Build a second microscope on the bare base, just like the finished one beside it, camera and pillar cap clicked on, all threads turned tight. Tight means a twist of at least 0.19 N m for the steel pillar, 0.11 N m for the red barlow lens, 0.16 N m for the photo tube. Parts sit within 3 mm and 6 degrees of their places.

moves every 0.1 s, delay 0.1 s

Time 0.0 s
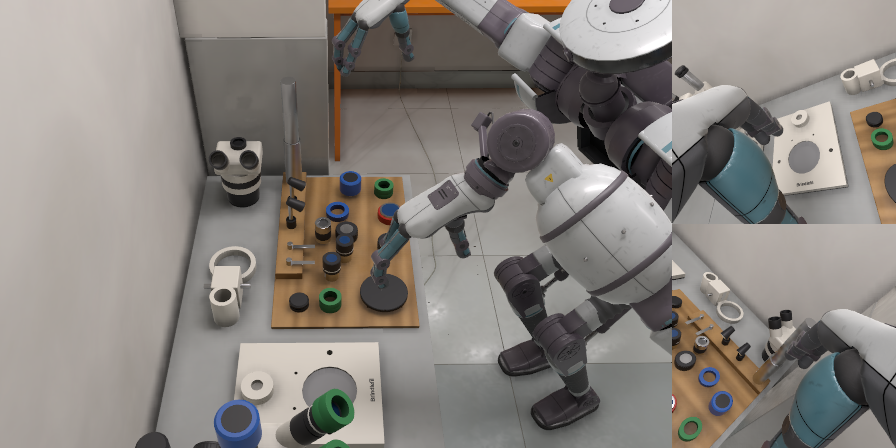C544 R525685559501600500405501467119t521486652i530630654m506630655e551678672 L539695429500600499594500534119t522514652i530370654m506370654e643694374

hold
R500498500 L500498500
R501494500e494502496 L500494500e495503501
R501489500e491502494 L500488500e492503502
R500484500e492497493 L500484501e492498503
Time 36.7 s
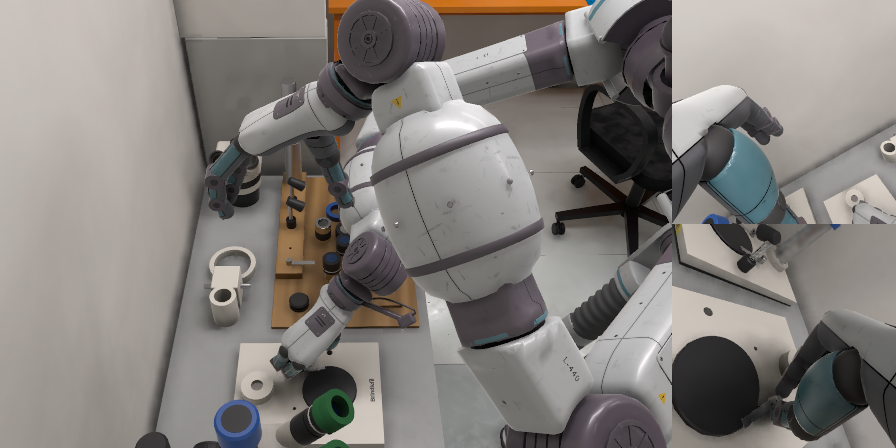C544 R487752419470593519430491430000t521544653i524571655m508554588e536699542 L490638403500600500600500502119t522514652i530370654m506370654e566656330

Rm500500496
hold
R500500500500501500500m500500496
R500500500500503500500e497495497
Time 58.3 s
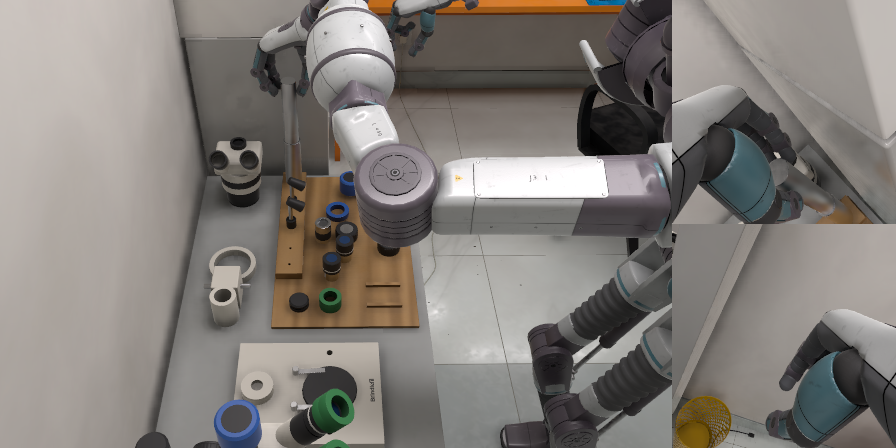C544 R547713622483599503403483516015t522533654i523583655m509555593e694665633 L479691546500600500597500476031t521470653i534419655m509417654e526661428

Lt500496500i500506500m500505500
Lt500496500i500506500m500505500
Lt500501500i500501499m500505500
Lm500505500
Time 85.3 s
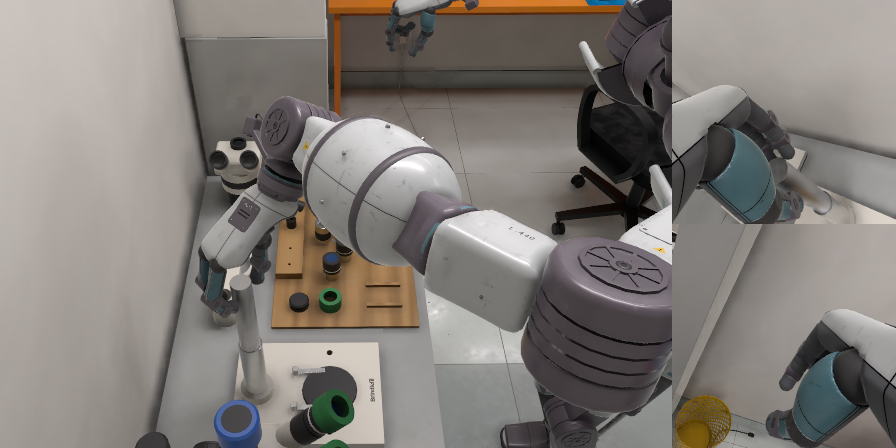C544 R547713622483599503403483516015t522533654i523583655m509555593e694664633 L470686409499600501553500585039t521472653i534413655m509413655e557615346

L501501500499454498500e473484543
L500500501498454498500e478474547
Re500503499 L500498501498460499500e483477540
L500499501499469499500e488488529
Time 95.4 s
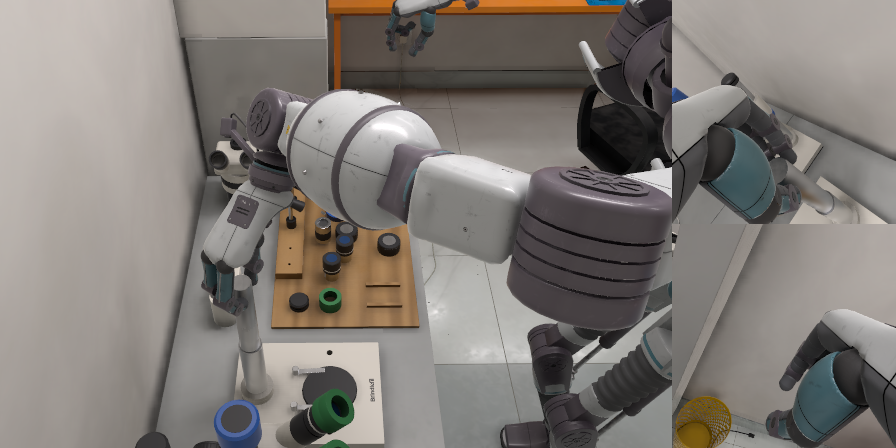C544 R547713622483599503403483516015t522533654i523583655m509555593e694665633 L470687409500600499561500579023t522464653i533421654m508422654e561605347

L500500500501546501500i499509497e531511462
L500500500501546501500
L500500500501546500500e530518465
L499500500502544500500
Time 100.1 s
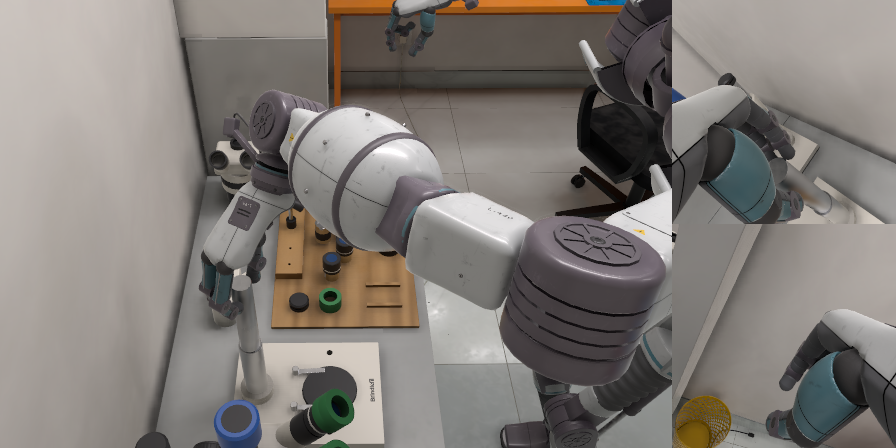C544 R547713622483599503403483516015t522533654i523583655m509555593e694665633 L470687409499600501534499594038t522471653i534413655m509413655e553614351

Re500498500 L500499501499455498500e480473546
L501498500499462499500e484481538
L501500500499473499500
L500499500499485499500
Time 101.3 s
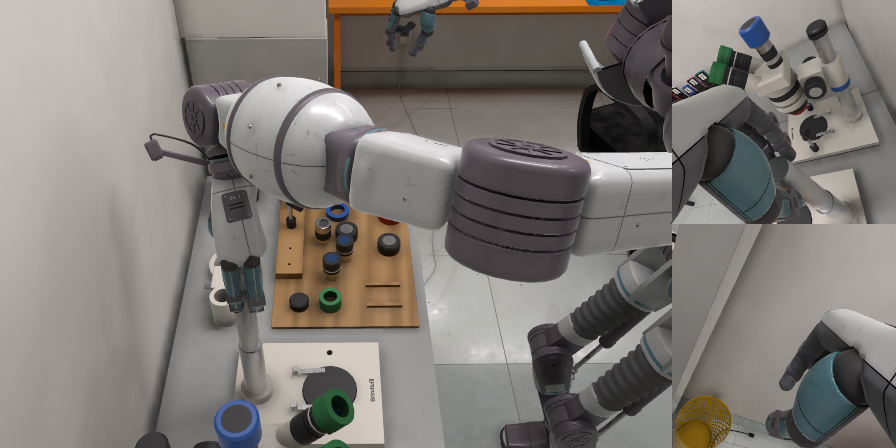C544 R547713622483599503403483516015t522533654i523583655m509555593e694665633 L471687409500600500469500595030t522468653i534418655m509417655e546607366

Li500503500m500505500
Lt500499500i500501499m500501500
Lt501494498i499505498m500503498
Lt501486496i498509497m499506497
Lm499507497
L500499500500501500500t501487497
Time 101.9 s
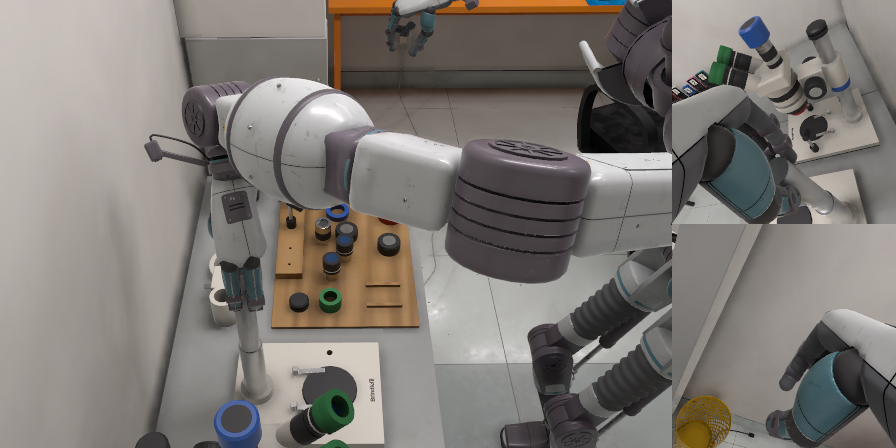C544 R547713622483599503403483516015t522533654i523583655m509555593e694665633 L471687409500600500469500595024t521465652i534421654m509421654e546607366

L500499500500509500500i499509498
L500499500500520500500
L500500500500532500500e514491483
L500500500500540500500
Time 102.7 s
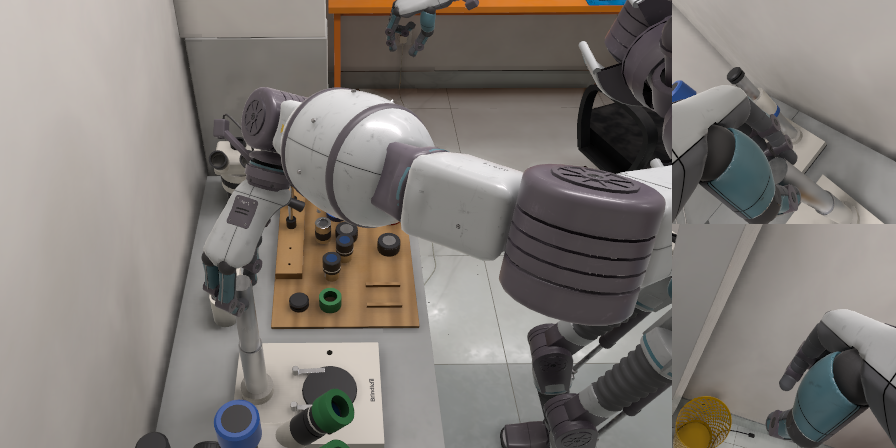C544 R547713622483599503403483516015t522533654i523583655m509555593e694665633 L470687409500600499555501583023t521465653i534422655m508421654e559605348

L500500500501546500500e532511459
L500500500501546500500
L500500500501546501500e532516463
L500500500502546501500
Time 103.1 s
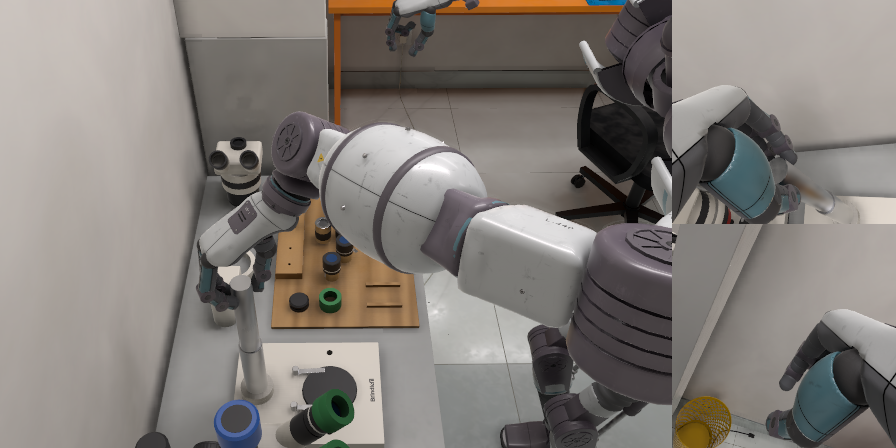C544 R547713622483599503403483516015t522533654i523583655m509555593e694665633 L470687409500600498595500532022t522464653i534422655m508422654e572610333

L500500500502543500500e525517473
L499500500502540500500
L499500501501538500500
L499500501501535500500e506515491
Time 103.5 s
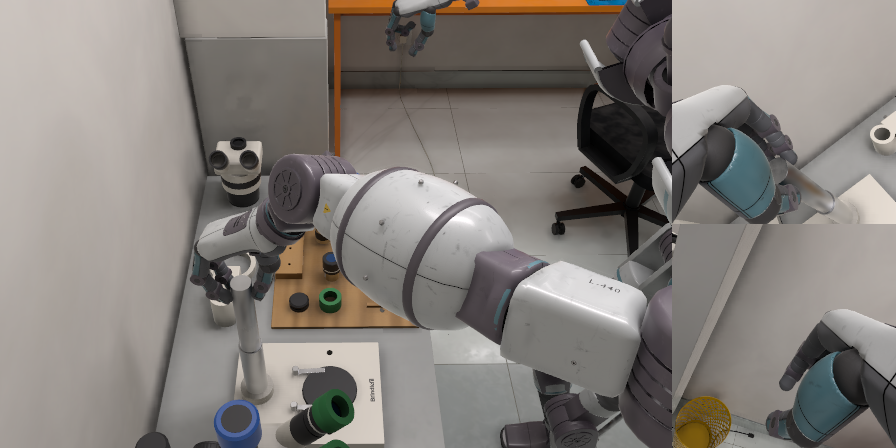C544 R547713621483599503403483516015t522533654i523583655m509555593e694664633 L471687409500600498596500473022t522465653i534422655m508422654e579617325

L499500501501533500500
Re499501500 L499499501501534500500e497531493
L499499501501535500500t500481494e492542495
L499500501501534499500
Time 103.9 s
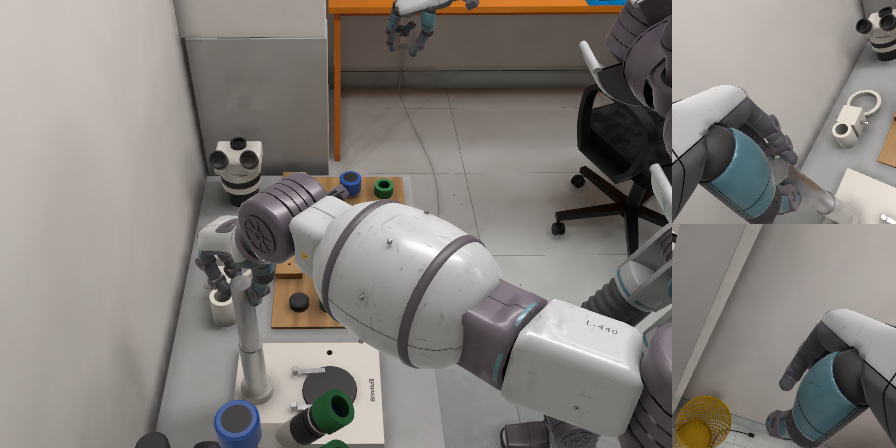C544 R547713622483599503403483516015t522533654i523583655m509555593e694665633 L471687409499600499573500431022t522465653i534422655m508422654e579628322

L499500501501529499500
L499499502501522500500
L499499502501512500500
hold
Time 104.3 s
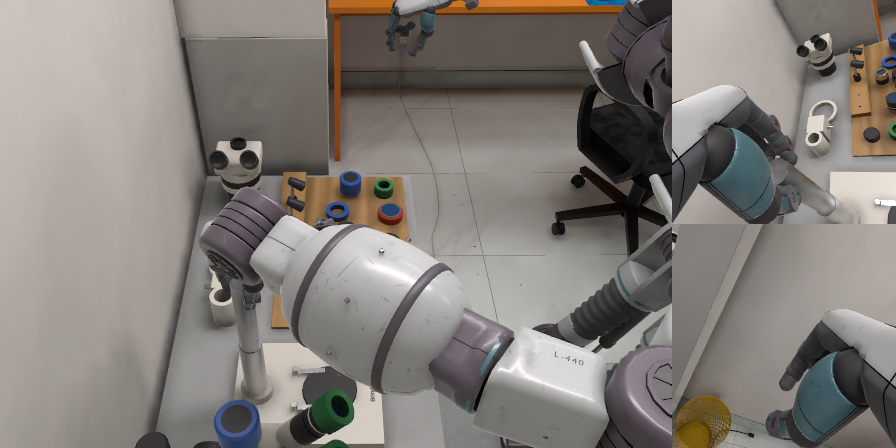C544 R547713622483599503403483516015t522533654i523583655m509555593e694665633 L471687409499600500547501412022t522466653i534423655m508423654e575634324

L500499501500501499500
hold
hold
Lt500486496i499507498m500505498
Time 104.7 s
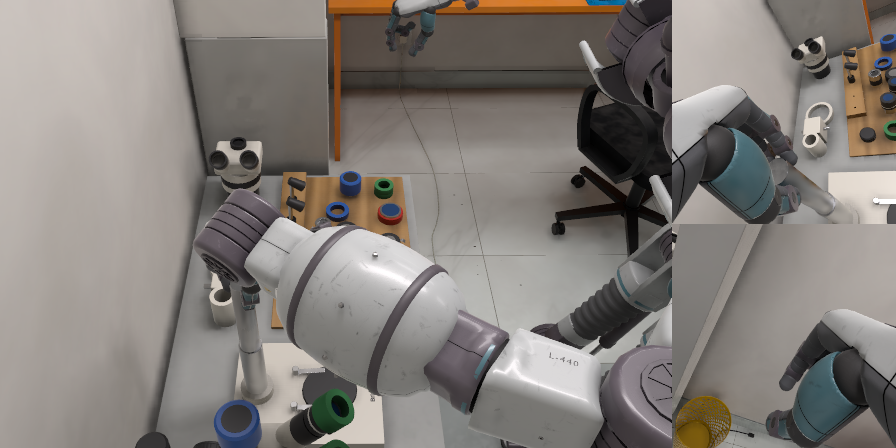C544 R547713622483599503403483516015t522533654i523583655m509555593e694665633 L471687409500600500546500411023t521466653i534423655m508422654e574634324

Lt500496499i500502499m500501499
Lt500501500i500499500m500499500
hold
Li500499500m500499500
Lt500500499i500498500m500499500
Lt500502500i500496500m500496500
Lt500505500i500492500m500492500
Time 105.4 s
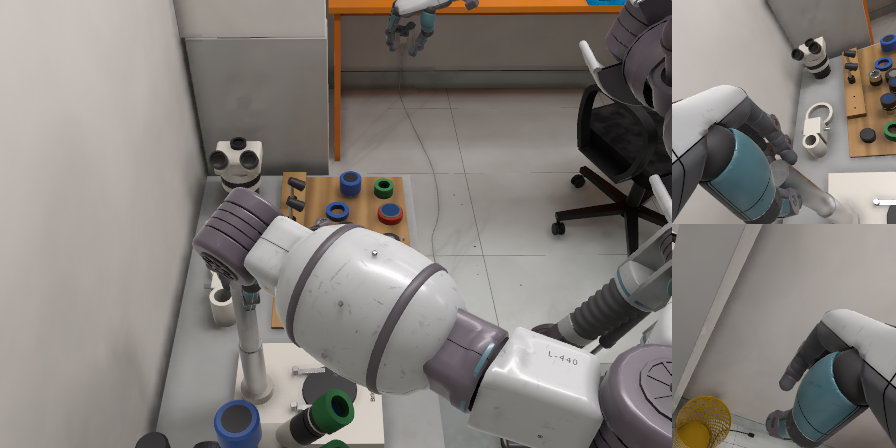C544 R547713622483599503403483516015t522533654i523583655m509555593e694665633 L471687409500600500546500411028t521469653i534421655m508421654e574634324

Lt500506500
Lt500503500
Lt500499500
hold
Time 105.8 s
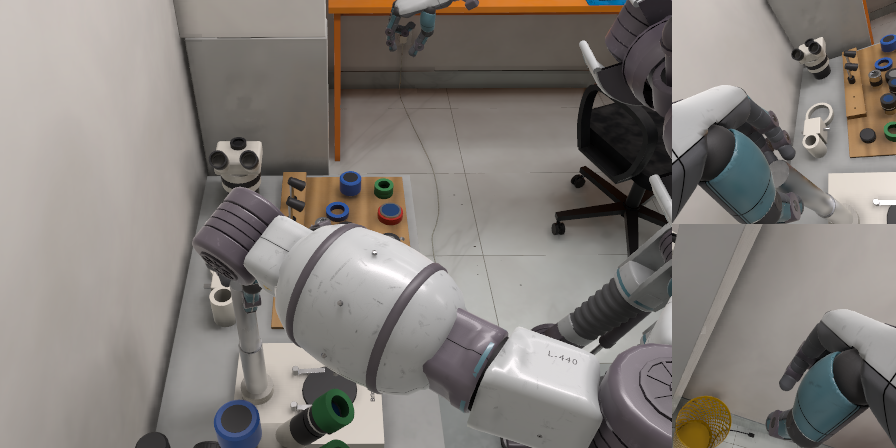C544 R547713622483599503403483516015t522533654i523583655m509555593e694665633 L471687409500600500546500411039t521473653i534413655m508413654e574634324

L500500500500498500500m501500500
L500500500500489500500e506491497
L500500500500479500500
L501500500500471500500
L501500500500467500500
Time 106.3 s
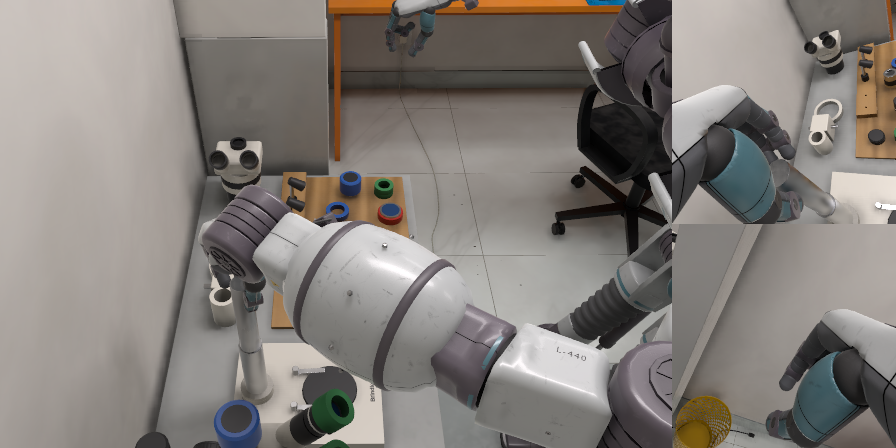C544 R546713622483599503403483516015t522533654i523583655m509555593e694665633 L470687409500600500563500422038t521472653i534413655m509413654e578630322

L500500500500465500500
L500500501500464501500
L500501501499464501500
L500500501499463500500
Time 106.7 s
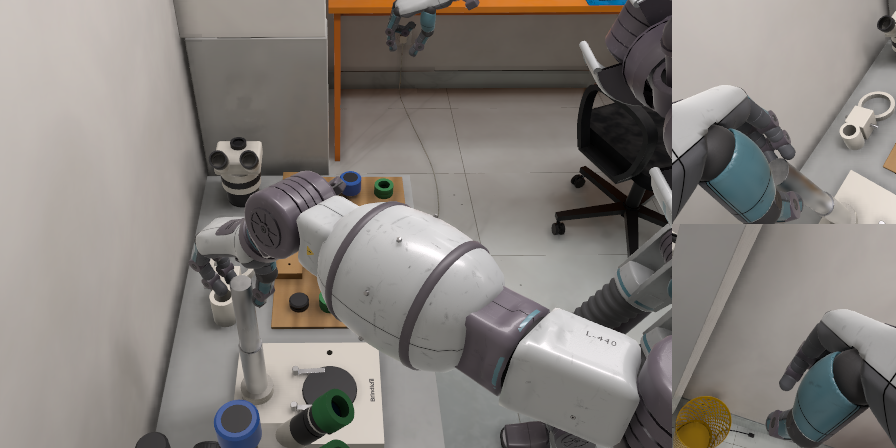C544 R547713622483599503403483516015t522533654i523583655m509555593e694665633 L470687409500600500593500463038t521472653i534413655m509413654e579625322

L500499501499461500500
L500500500499458500500e481486517
L500501500499456500500
L499500500499454500500e470484530
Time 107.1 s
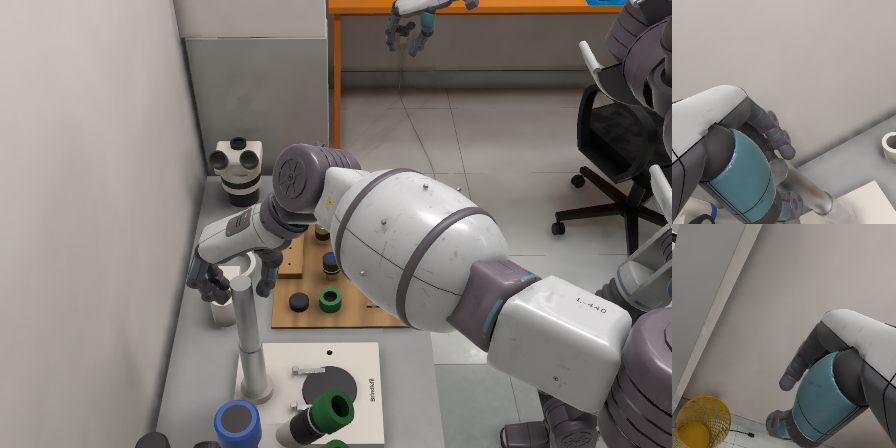C544 R547713622483599503403483516015t522533654i523583655m509555593e694665633 L471687409500600501598500519038t521472653i534413655m509413654e573620329

L499500501499454500500
L499500501498454500500e465486538
L500501501498453499500
L500500501498453499500e467494540
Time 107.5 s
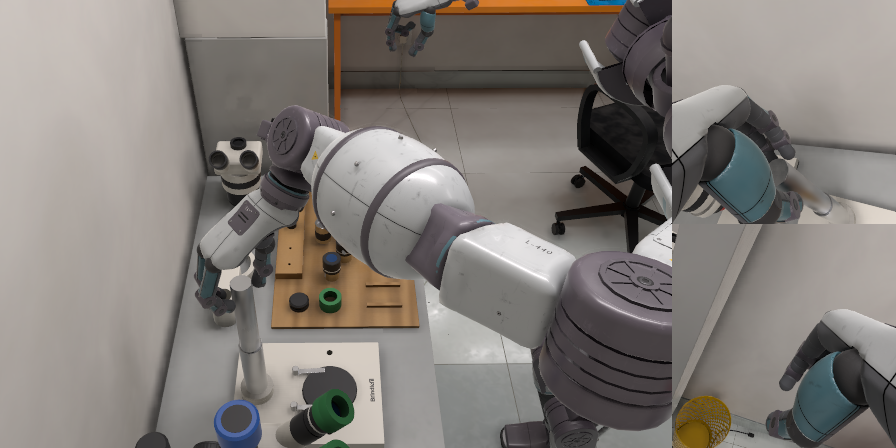C544 R547713622483599503403483516015t522533654i523583655m509555593e694665633 L470687409499600501566500575038t521472653i534413655m509413654e560616342

L500500501499454498500e469494541
L501500500499454498500e474481544
Re500499500 L501501500499454498500e479475546
L500497501499460499500e484476541
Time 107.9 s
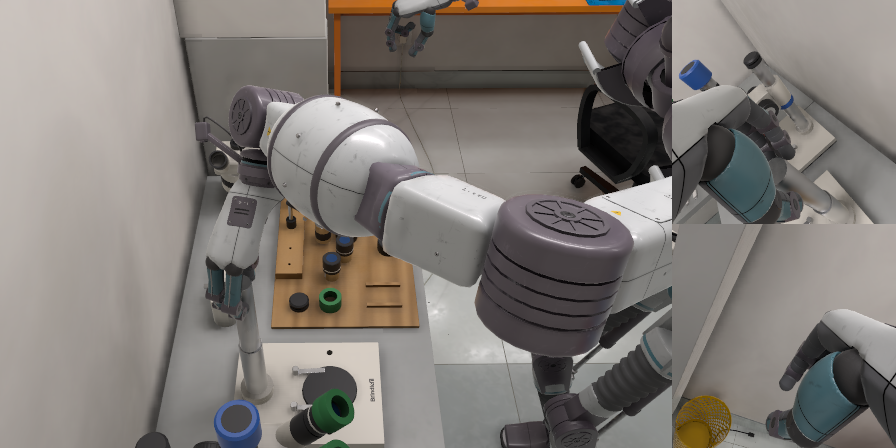C544 R546713622483599503403483516015t522533654i523583655m509555593e694664633 L470688409499600501506499600038t521472653i534413655m509413654e550609358

L501500501499469499500
L500499500499482499500
hold
L500501499500498499500
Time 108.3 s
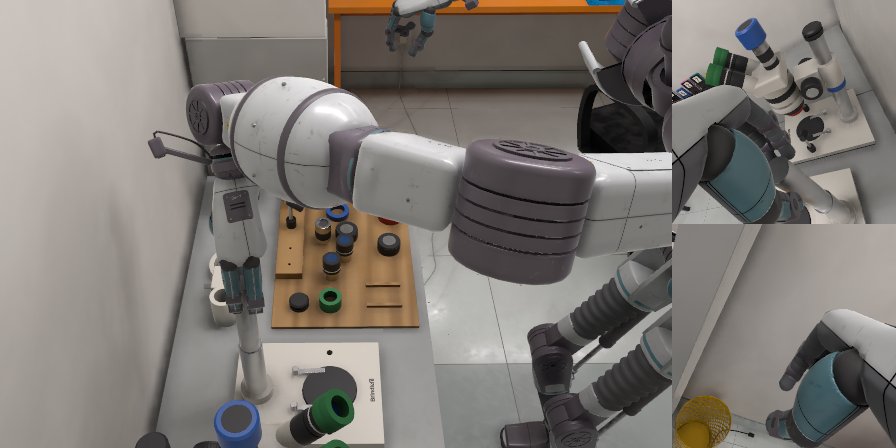C544 R547713622483599503403483516015t522533654i523583655m509555593e694664633 L470687409499600500469500595038t521472653i534413655m509413654e546608365

hold
Li499501500
L500500501t500497500i499504500m500504500
Lt500496500i500505500m500505500
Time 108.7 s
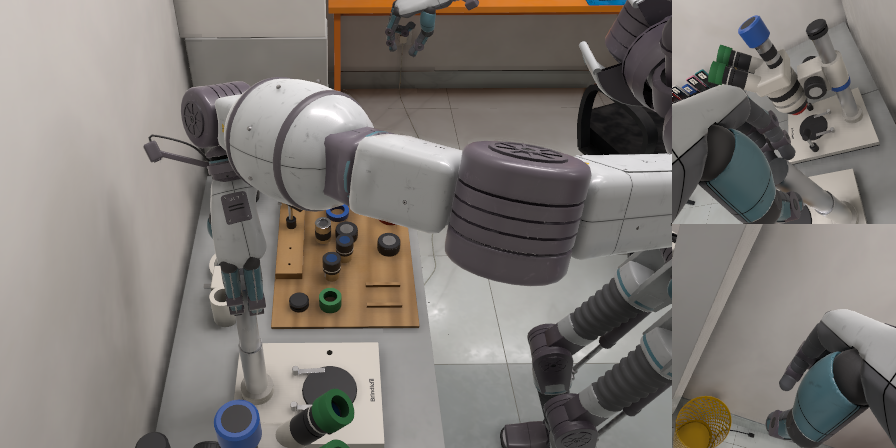C544 R547713622483599503403483516015t522533654i523583655m509555593e694664633 L471687409500600500468500595038t521472653i534414655m509413654e546608366

Lt500496500i500505500
Lt500496500i500505500m500505500
Lt500496500i500506500m500505500
Li500503500m500505500
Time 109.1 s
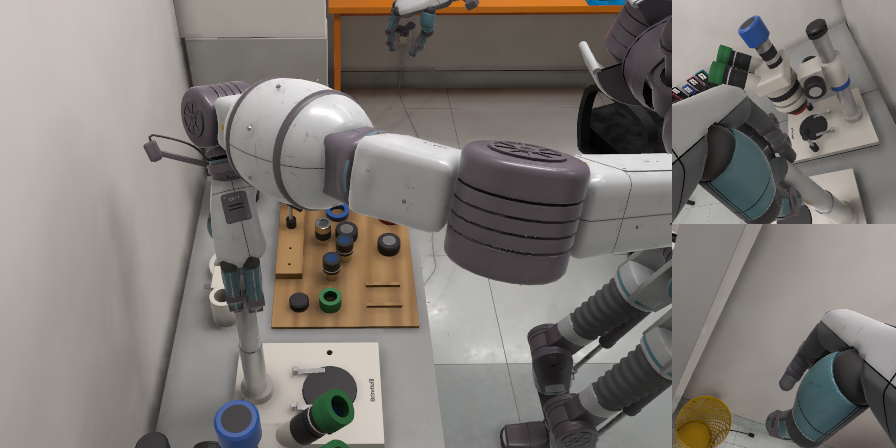C544 R547713622483599503403483516015t522533654i523583655m509555593e694664633 L470687409500600500468500595027t522467653i534419655m509419654e546608366

Lt499500500m500501500
Lt501490498i499506498m499505498
Lt502480494i498511496m499509496
Lt503474492i498513496m499512495
L500500501500507500500i498513496
L500500501500516500500t502475492i498514496m499513495
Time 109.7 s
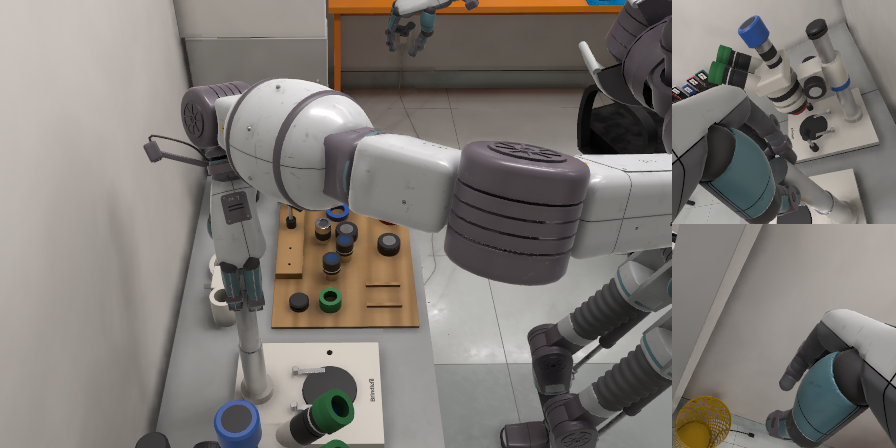C544 R546713622483599503403483516015t522533654i523583655m509555593e694664633 L470687409500600500472500596023t522464653i534421655m509421654e546608365

L501500500500528500500e512492485
L500500500500538500500
L500500500500545500500e523492470
L501500500501546501500
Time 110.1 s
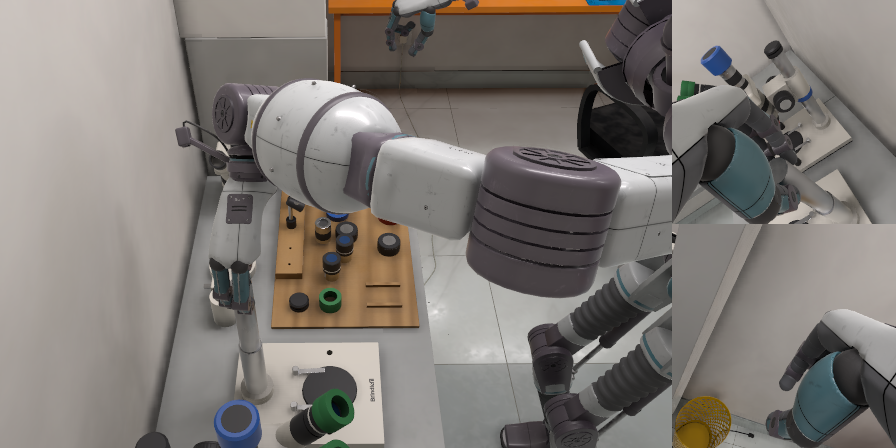C544 R547713622483599503403483516015t522533654i523583655m509555593e694664633 L470687409501600499521501598022t521464653i534422655m508421654e553605357

L501500500501546501500e529500462
L500500500501546500500
L500500500501546500500e531510460
L500500500501546501500
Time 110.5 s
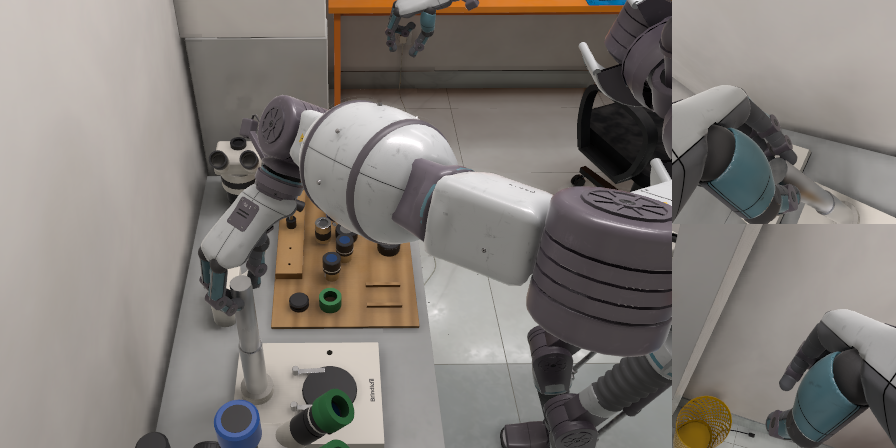C544 R547713622483599503403483516015t522533654i523583655m509555593e694664633 L470687409501600499576500565022t521464653i534422655m508421654e564607342

L500500500501546501500e532514463
L500500500502546500500
L500500500502544500500
L499500500502541500500e521518477
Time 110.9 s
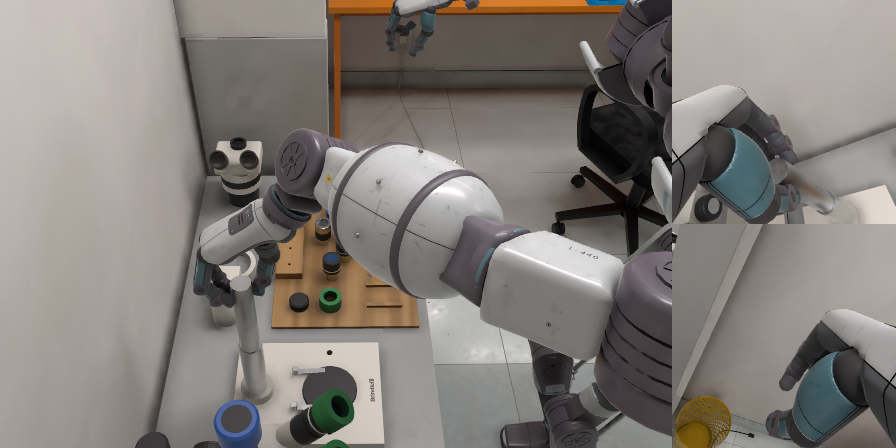C544 R547713622483599503403483516015t522533654i523583655m509555593e694664633 L471687409500600498600500505022t521464653i534422655m508421654e576613328

L499500500502539500500
L499500500501536500500
L499500501501534500500
L499500502501533500500e498524493
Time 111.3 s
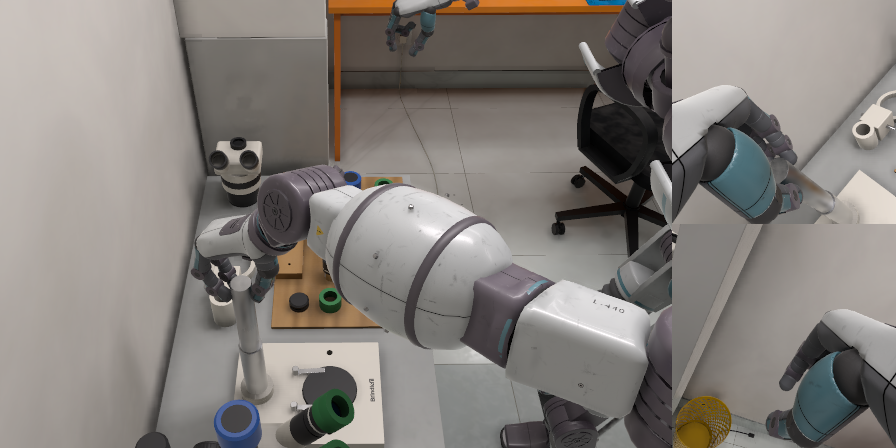C544 R547713621483599503403483516015t522533654i523583655m509555593e694664633 L471688409500600499589499454021t525464653i534422655m508423654e580620323

Re500501501 L499499502501535500500t497474492m501510496e493536495
L500499502501536500500
L500500502501532500500
L501500503501526499500t492475491i498515495m500508496
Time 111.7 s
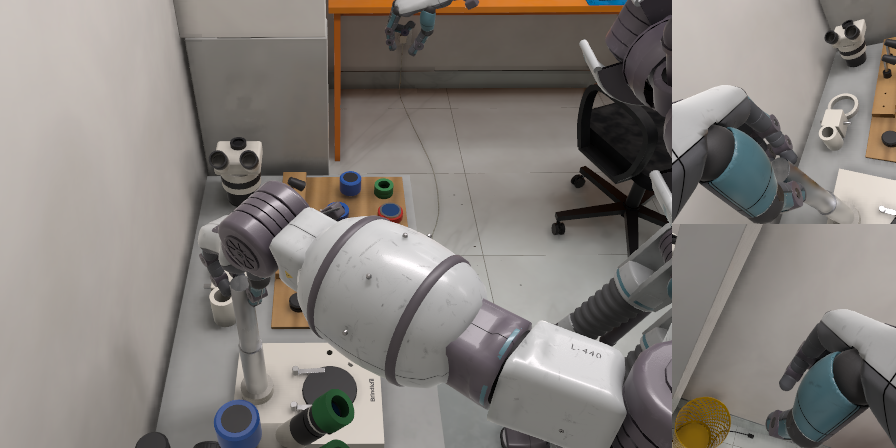C544 R546713621483599503403483516015t522533654i523583655m509555593e694665633 L470687408499600500559500419020t530464653i534421655m508425654e577631323

L501500503500516499500
Lt488475491i498514495
hold
hold
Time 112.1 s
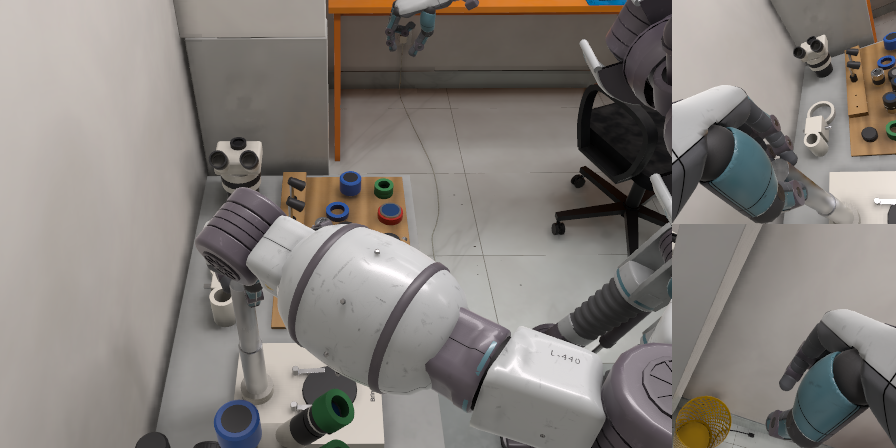C544 R547713622483599503403483516015t522533654i523583655m509555593e694665633 L471687409499600500548500412020t530464653i534423655m508424653e575633324

Lt490479493i498510497m501507497
Lt495491498i499504499m500503499
Lt500501500i500499500m500499500
hold
Li500499500m500499500
L500500500500501500500t499500500i500499500m500499500
L500500500t499501500i500498500m500498500
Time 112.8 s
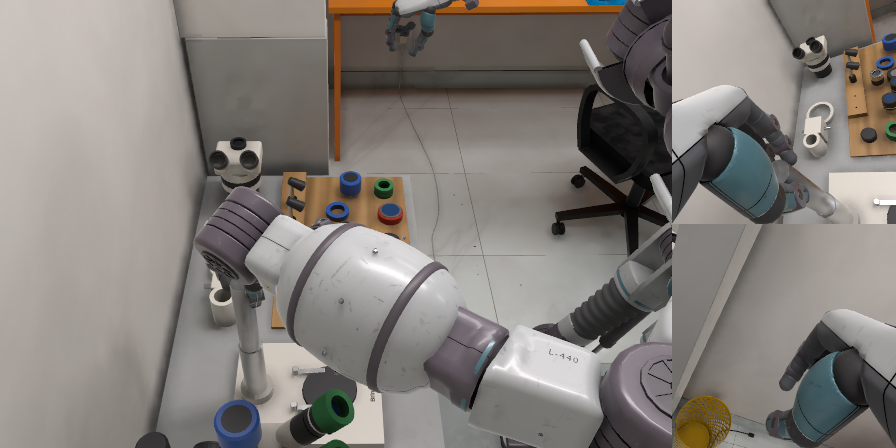C544 R547713622483599503403483516015t522533654i523583655m509555593e694665633 L471687409500600500547500412024t531467653i534422655m508422654e574633324

Lt497505500i500493500m500492500
Lt493510499i500489500m501488500
Lt492511499i500489500m501489500
Lt494505500m501493501
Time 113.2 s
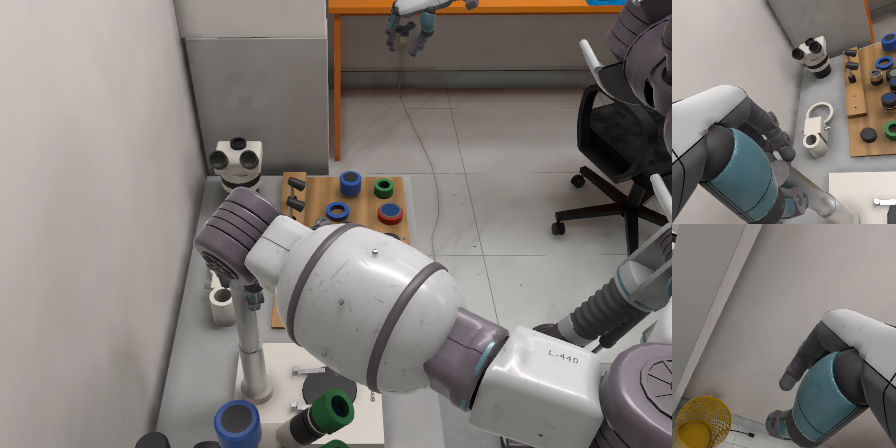C544 R547713622483599503403483516015t522533654i523583655m509555593e694665633 L471687409499600500546500411043t525475653i534412655m508411654e574634324

hold
Lt499498500
Lt499498500
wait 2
L500491500t500498500i500503500m500503500
L500481500t500497500i500501500m500502500
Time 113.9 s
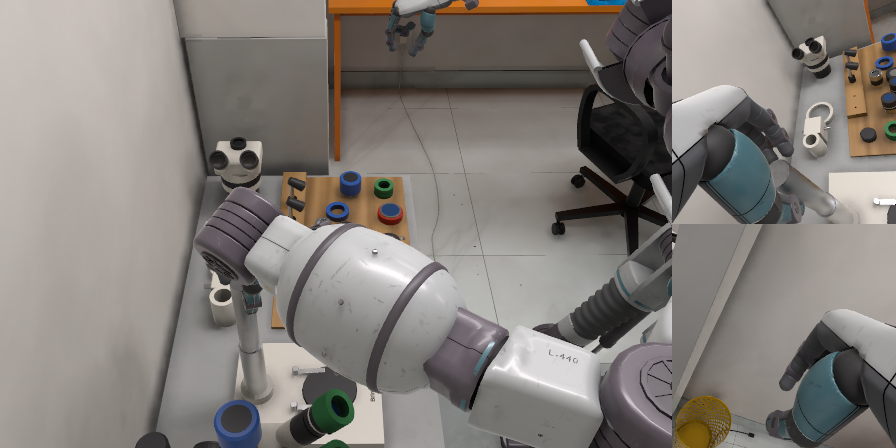C544 R547713622483599503403483516015t522533654i523583655m509555593e694665633 L471687409500600500546500411046t521475653i534409655m509409655e574633324

L500474503t501489498i499505499m500506498
L502475507t500498500i500501500m500501500e497488504
L504483521499503502500t500495499i500504499m500504499e495488506
L506492536498505506500t499504501i500499501m500499501e491490509
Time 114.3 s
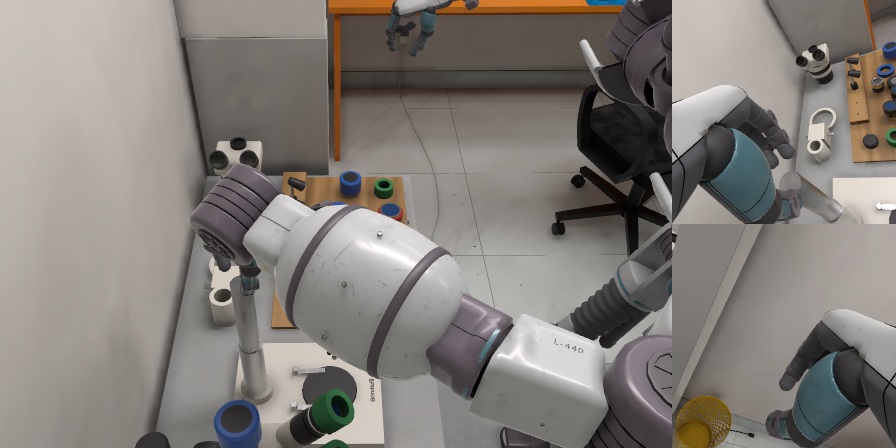C544 R547713622483599503403483516015t522533654i523583655m509555593e694665633 L471678411499600500546500411036t522469652i533412654m509413654e573629325

L507501552497507508500e486492513
L508511559497507509500e481495517
L508519563497508509500e478496520
L507520562497507509500e476497523
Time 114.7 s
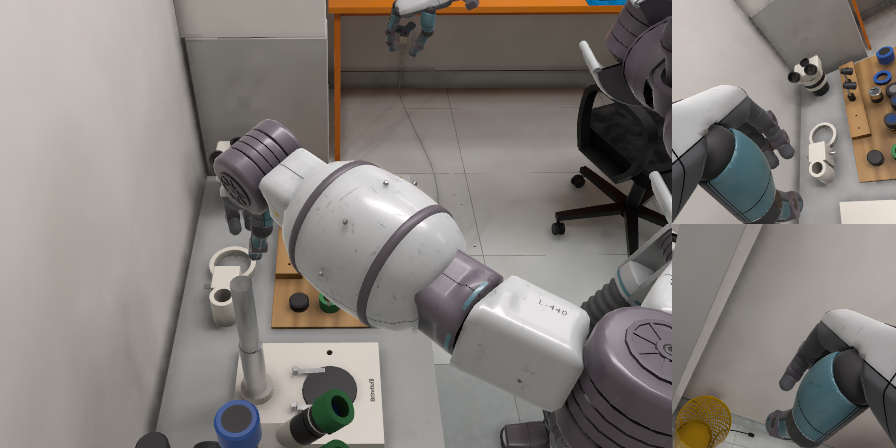C544 R547713622483599503403483516015t522533654i523583655m509555593e694665633 L473679432488599496537501407039t521472653i533411655m509412655e566626332

L507524561498507509500e475498525
L507526560498508509500e473499529
L507527559498508509500e473499531
L506528559498507509500e472501534
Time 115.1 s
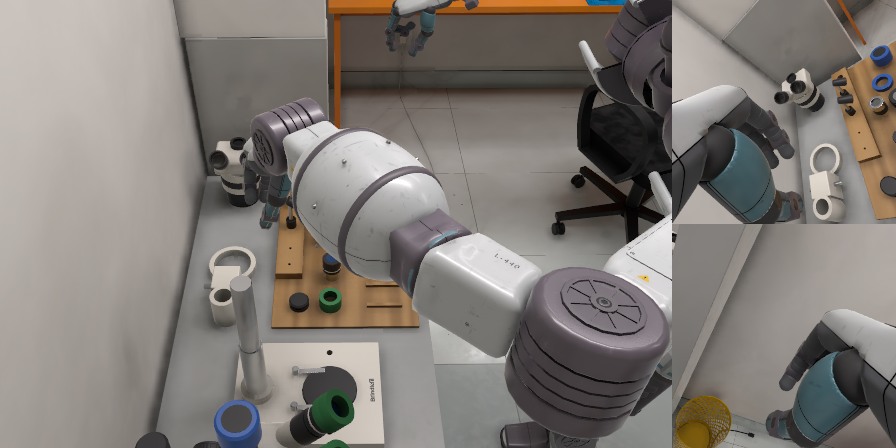C544 R547713622483599503403483516015t522533654i523583655m509555593e694665633 L475689457475597494527501404040t521472653i533411655m509412655e555625344

L507528559498507508500e472503536
L507529559499508508500e472507538
L507528559499508508500e473508540
L507529558499507508500e473511544
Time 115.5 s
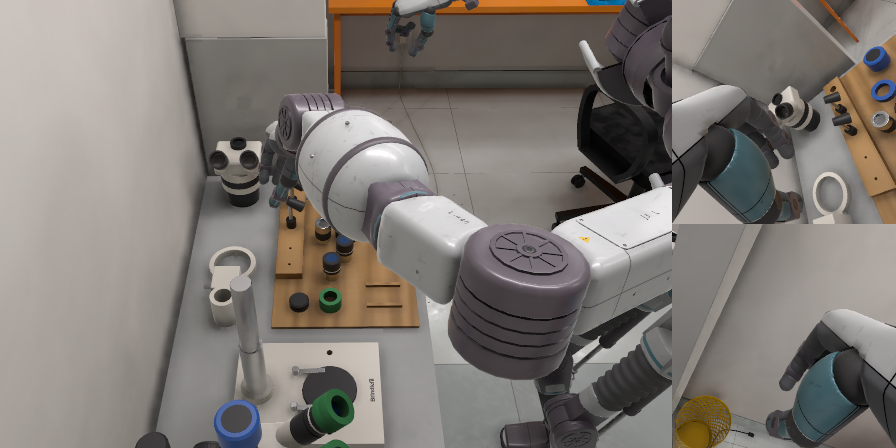C544 R547713622483599503403483516015t522533654i523583655m509555593e694665633 L477700482464593494517500401040t521472653i533411655m509412655e543627360

L508528559499507508500e475514543
L508529558499507508500e476519545
L509530558499507508500e478523546
L509529556500506507500e481526545
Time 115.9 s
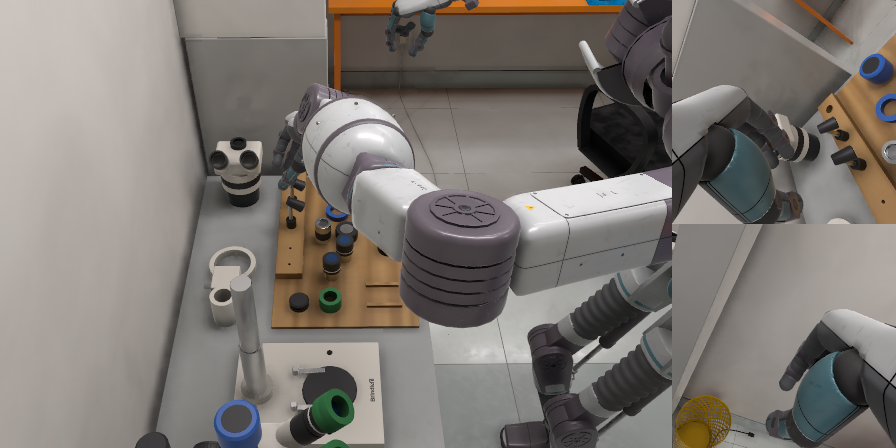C544 R547713622483599503403483516015t522533654i523583655m509555593e694665633 L480712506453588496507499400040t521472653i533411655m509412655e533634379

L509529549500505506500e485528540
L507530538500503504500e489529532
L504528521e494525519
L501523508e498520506
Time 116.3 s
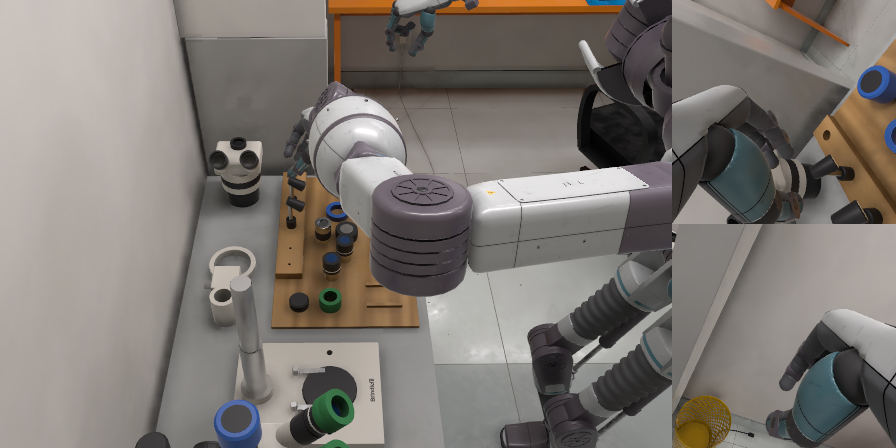C544 R547713622483599503403483516015t522533654i523583655m509555593e694665633 L483724525447585498501499400040t521472653i533411655m509412655e528644393

L500513500e500512500
Le500505499
L499500499
hold
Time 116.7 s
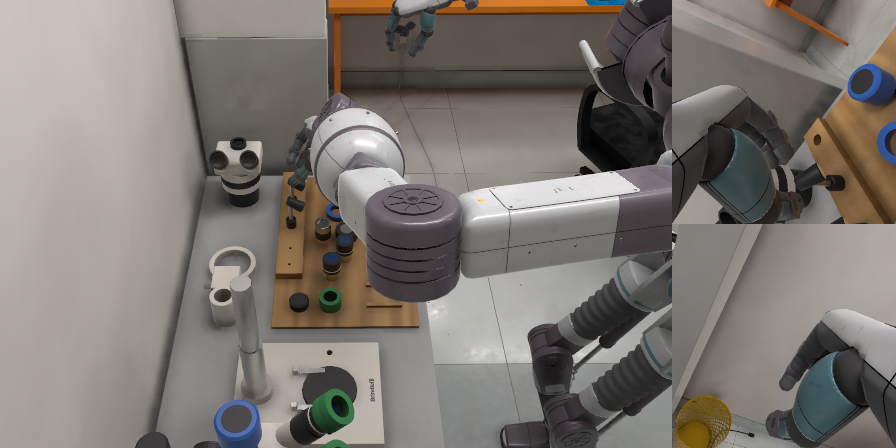C544 R547713621483599503403483516015t522533654i523583655m509555593e694665633 L483728526447585499502499400040t521472653i533411655m509412655e528647393

L500501500
L500506500501501500500
L500512500
L500517499
